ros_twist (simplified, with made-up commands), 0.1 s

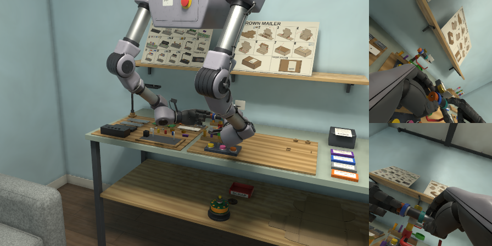R 251 -9 961, 67 60 -44, 45 13 88, 12, tips 15 33 124, 22 61 125, 5 60 125, -12 43 56, -28 41 51. L 228 75 959, 34 -94 0, -94 -34 11, 20, tips 15 -29 124, 22 -64 125, 5 -64 126, -12 -42 56, -28 -39 51. Base. Camera -907 -814 1377, 70 65 -30, 68 -73 2

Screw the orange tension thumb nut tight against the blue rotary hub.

right_twist: {linear: {x: 0.000, y: 0.000, z: 0.000}, angular: {x: 0.00, y: 0.00, z: 0.00}}
right_gripper: {position: 0.000}
right_thumb: {thumb_x: 0.000, thumb_y: 0.000, thumb_z: 0.000}
right_index: {index_x: 0.000, index_y: 0.000, index_z: 0.000}
right_middle: {middle_x: 0.000, middle_y: 0.000, middle_z: 0.000}
right_ring: {ring_x: 0.000, ring_y: 0.000, ring_z: 0.000}
right_little: {little_x: 0.000, little_y: 0.000, little_z: 0.000}
left_twist: {linear: {x: -0.002, y: -0.002, z: 0.004}, angular: {x: -0.42, y: 1.15, z: 0.02}}
left_gripper: {position: 0.027}
left_thumb: {thumb_x: 0.000, thumb_y: 0.000, thumb_z: 0.000}
left_index: {index_x: 0.000, index_y: -0.013, index_z: 0.000}
left_middle: {middle_x: 0.000, middle_y: 0.000, middle_z: 0.000}
left_ring: {ring_x: 0.000, ring_y: 0.000, ring_z: 0.000}
left_little: {little_x: 0.000, little_y: 0.000, little_z: 0.000}
cmd_vel: {linear: {x: 0.000, y: 0.000}, angular: {z: 0.00}}
